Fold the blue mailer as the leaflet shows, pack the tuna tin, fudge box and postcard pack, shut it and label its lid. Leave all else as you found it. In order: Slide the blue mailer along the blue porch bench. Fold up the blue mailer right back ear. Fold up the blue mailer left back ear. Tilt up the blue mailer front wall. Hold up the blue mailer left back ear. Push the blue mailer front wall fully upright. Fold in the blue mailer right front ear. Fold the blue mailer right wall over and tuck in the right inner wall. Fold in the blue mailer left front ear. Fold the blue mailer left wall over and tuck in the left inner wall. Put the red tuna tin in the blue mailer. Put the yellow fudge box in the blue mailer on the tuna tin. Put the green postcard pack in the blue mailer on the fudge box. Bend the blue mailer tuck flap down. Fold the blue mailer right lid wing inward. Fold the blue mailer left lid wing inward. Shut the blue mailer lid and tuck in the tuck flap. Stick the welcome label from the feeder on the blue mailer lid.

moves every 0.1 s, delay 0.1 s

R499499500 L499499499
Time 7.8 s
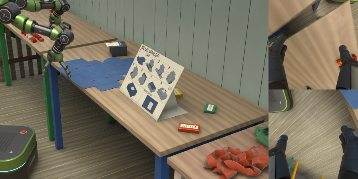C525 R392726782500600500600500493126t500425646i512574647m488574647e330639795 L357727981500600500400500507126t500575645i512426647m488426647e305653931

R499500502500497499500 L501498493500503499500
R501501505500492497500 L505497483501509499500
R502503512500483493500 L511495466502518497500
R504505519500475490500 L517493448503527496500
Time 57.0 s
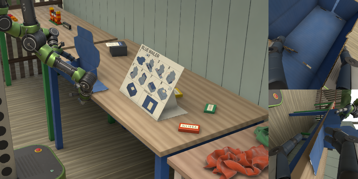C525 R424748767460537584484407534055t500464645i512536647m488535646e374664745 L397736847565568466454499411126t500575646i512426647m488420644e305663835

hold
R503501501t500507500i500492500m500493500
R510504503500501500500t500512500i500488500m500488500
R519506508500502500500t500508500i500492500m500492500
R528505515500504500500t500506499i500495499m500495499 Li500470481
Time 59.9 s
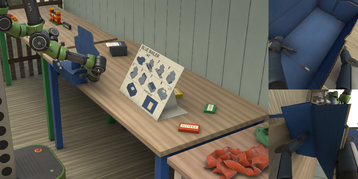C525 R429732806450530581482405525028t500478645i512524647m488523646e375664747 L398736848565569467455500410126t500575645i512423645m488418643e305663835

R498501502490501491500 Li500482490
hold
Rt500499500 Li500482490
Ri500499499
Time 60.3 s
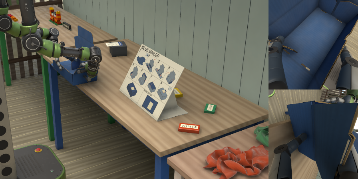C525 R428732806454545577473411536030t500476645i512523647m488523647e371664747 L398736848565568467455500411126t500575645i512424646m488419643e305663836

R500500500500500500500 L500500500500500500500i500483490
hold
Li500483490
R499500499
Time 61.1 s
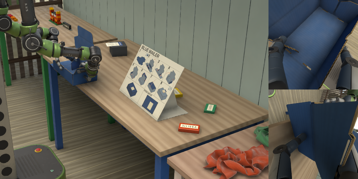C525 R428732806454547576472412538031t500475645i512523646m488523647e370664746 L398736849565569469456501410126t500576645i512428647m488422645e305663835

R496503500492501493500 L499500496497507497500i500478488
Rt500501500 L500499498500506497500
Rt500501501 L500498498i500477488
Ri500500501 Lt500498501i500476487
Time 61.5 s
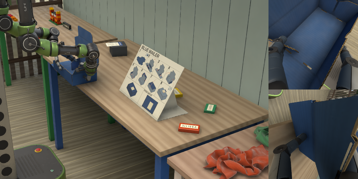C525 R427733806458555572468416544030t500476645i512523646m488523647e367664745 L397735848565568466452502412126t500575645i512429647m488422645e306663836

hold
Li500476487
Lt500499501i500475487
Li500475486
R500502497500501501500i500500499 L500502498500502499500i500475486
R502502491499502503500 L500505498503502500500
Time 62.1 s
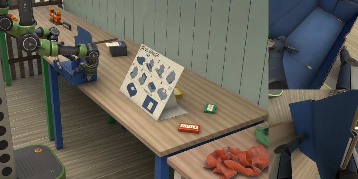C525 R427733806458555572468416544029t500476646i512523647m488523647e367664745 L397735848565568466452502413126t500575646i512428648m488422645e306663836

R505503484500503505500 L500508497505502502500i500474485
R507503478503503506500 L499510497506502503500
R509502474506503506500 L499509498505501503500
R510500471509503506500t500500499
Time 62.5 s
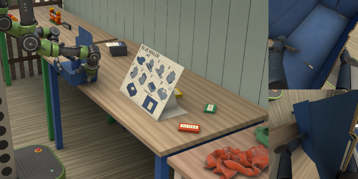C525 R430733799457549576475413542030t500476646i512523646m488523647e369664746 L397737848563573472450509414126t500575646i512427647m488423646e305663835

R510495469511504506500 L499506498t500499500i500474485
R510491468513505507500 Li500475485
R509486468514505508500
R508482469516504509500
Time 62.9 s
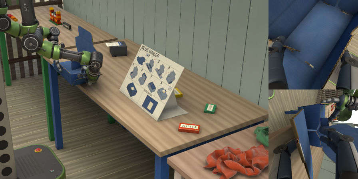C525 R432731791458536583483407532030t500476645i512523646m488523647e373664746 L397737848563573473450510414126t500576645i512426647m488423646e304663835

R506480472517503509500
R504480476516501508500
R503485483513500506500 Lt500498501
R502491490
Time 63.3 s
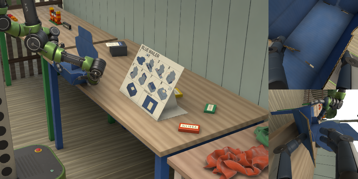C525 R434724783457517589493401515030t500476645i512523646m488523647e378663745 L397737848563573473450511414126t500576645i512426646m488423646e304663835

R501496496
hold
hold
hold
Li500476486
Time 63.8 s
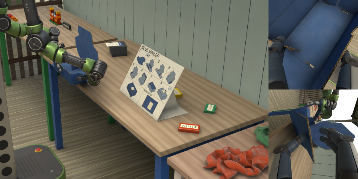C525 R434723782457514589494401512030t500476645i512523646m488523647e380663745 L397737848563573473450511414126t500575645i512426646m488423646e304663835

hold
R499500500
Lt500497501
hold
R499499500
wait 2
R499499502
R496493508504500502500
R493485516509499504500
R489479527514497507500
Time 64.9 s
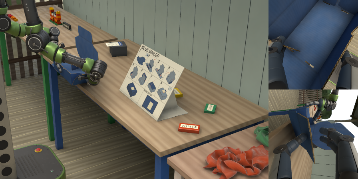C525 R434721783457510590495400509030t500476645i512523646m488523647e379663745 L397737848563573473450511414126t500575645i512426646m488423646e304663835

R486476537516496508500 Li500477487
R484479544516496509500
R482484547515497508500
R482490543513498507500 Li500478487
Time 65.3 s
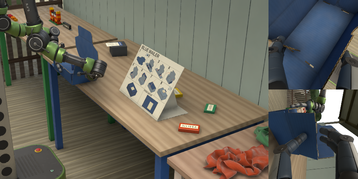C525 R429714796453490588505400491030t500476645i512523646m488523647e379663746 L397737848563573473450510414126t500575645i512425647m488423646e304663835

R485495535511499506500
R491505520507500504500 Li500479487
R497514506t500500501
R502525496
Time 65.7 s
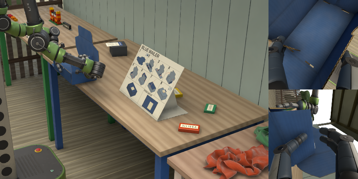C525 R425714805453479586510402482028t500478645i512523646m488523647e381663747 L397737848563573473450510414126t500575645i512426646m488424646e304663835

R505531492498500499500
R504536494491500495500
R502537496484500491500t500495501 Lt500498501
R499531501479500487500t500492502
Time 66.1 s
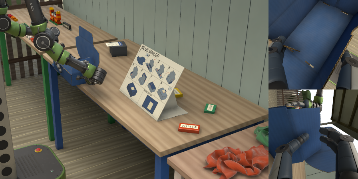C525 R427725803452486587507401488025t500481645i512523646m488523647e387662747 L397737848563573473450511414126t500575645i512426647m488424646e304663835

R496523503476500485500t500491502
R495513506475500484500 L499504498496501501500
R494507507475501484500t500492502
R494503508476501484500t500493501 L500502499496502502500
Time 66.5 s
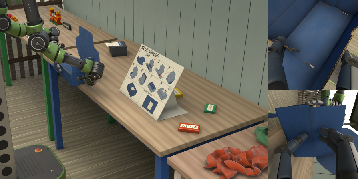C525 R426731803452518586490402515032t500475646i512523646m488525647e376663747 L397737848562573473450511414126t500575645i512426646m488424646e304663835

R494502508476501484500 L500499500495503504500
R494502507477501484500t500499500m500497499 L501497501494504505500
R495502506479501485500t500504499i500497500m500496499 L501495501494504504500
R496501504485501489500 L501496501495503503500
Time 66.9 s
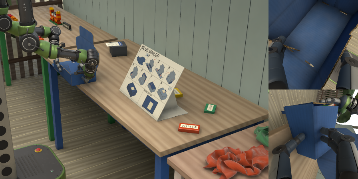C525 R425733805458546578474411539036t500472646i512525646m488524647e365664745 L397736849559575470448507415126t500575646i512427647m488424646e306663837

Ri500497501m500496500
R499501501496501497500t500502500i500497501m500497500
Ri500497501 Lt500499501i500476487
hold
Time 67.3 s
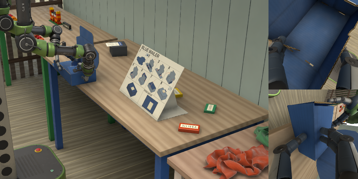C525 R425733806462554575470416545031t500475646i512524647m488523647e363663744 L397736849557576468447505416126t500575646i512427647m488424646e307663837

Ri500497500
hold
Li500476486
Ri500496500 L501499499
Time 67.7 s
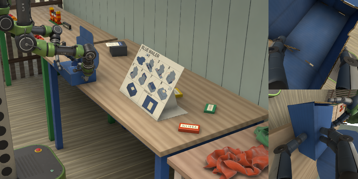C525 R425733806462554575470416545030t500476646i512524647m488522647e363663744 L397736849557576468447504416126t500576646i512427647m488425646e307663837

Ri500496500m500499500 L502498499
Ri500496499
hold
R499500500 Lt500498500
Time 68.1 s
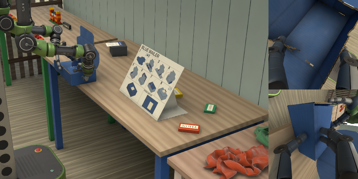C525 R425733806462554575470416545030t500476646i512523647m488522647e363663744 L398736849557576468447504416126t500575646i512427647m488425646e308663837

Li500475485
Ri500496499 Lt500498500
hold
R499502499498500498500m500500499
R498506498494502496500t500501500i500496499
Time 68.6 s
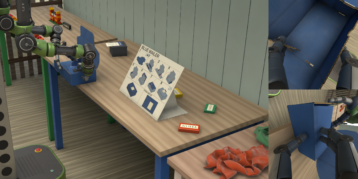C525 R425733806462554575470416545030t500475646i512523647m488522647e363663744 L398736849557576468447504415126t500575645i512427647m488425646e308663837

R496509499489503492500
R495509500483503488500 Lm500546506
R494507502478503485500m500499500 Li500474484
R494504504475502484500i500495499 Lt500498501
